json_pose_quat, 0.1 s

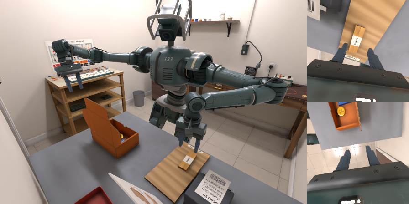R 527 -230 271, -1 27 -96, 100 6 0, 44. L 332 346 103, 0 -1 -100, 18 -98 1, 57. Base. Camera 789 576 551, -65 -62 -44, -69 73 0
{"right": {"position": [0.527, -0.230, 0.271], "rotation": [0.098, -0.680, -0.721, -0.093], "gripper": 0.044}, "left": {"position": [0.332, 0.346, 0.103], "rotation": [0.003, 0.996, 0.088, 0.000], "gripper": 0.057}, "base": [0.000, 0.000, 0.000]}

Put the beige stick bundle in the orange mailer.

{"left": {"position": [0.330, 0.355, 0.075], "rotation": [0.000, 0.996, 0.089, 0.002]}}
